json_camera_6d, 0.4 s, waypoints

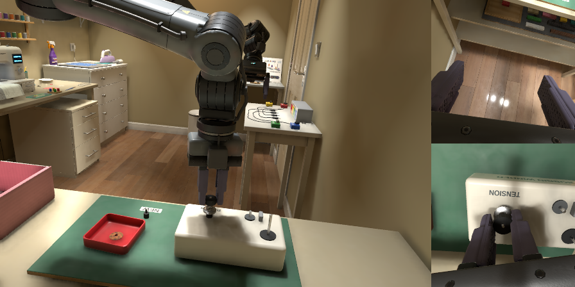R -9 102 562, -7 94 33, 99 2 16, 23. L 120 -176 1007, -12 90 -42, -99 -12 3, 94. Base. Camera 1190, 7 -94 -33
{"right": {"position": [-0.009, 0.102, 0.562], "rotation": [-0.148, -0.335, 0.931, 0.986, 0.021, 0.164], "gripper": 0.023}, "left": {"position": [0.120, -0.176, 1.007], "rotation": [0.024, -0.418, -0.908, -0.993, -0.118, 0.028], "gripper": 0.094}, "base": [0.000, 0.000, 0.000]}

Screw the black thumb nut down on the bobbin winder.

{"right": {"position": [-0.009, 0.102, 0.561], "rotation": [-0.147, -0.334, 0.931, 0.986, 0.021, 0.164], "gripper": 0.050}, "left": {"position": [0.120, -0.176, 1.007], "rotation": [0.024, -0.418, -0.908, -0.993, -0.118, 0.028], "gripper": 0.094}, "base": [0.000, 0.000, 0.000]}
